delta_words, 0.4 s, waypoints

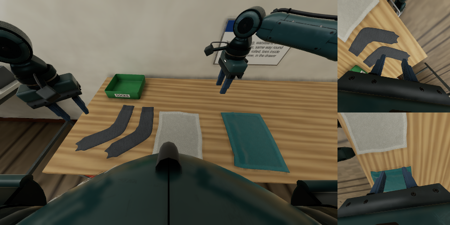R 215 284 378, 1 100 1, 1 -1 100, 45. L -306 286 237, 0 100 0, -85 0 -53, 45. Base. Head 0 50. Camera 1408, 0 77 64, 100 0 0

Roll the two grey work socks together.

R right 1 L right 1 B500507499
